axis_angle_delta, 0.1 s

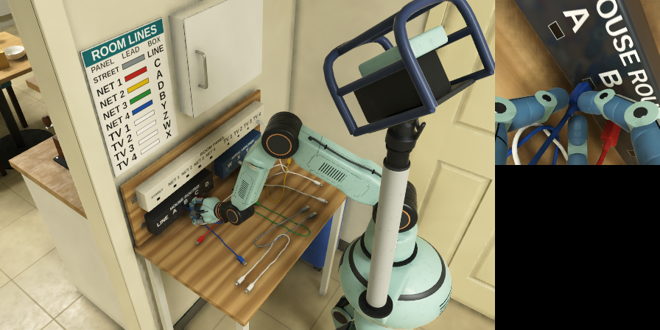R 627 169 72, 87 0 -50, 25 -87 43, 13, tips 0 -17 146, 8 4 146, -15 9 146. Base. Camera -186 913 1200, 46 -61 -64, -80 -60 -1

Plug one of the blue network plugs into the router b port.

position: -0.1 -0.1 0.0; gripper: 1.1; thumb: 0.0 0.3 0.1; index: 0.2 0.1 0.1; middle: 0.2 -0.1 0.1
base: 0.0 0.0 0.0
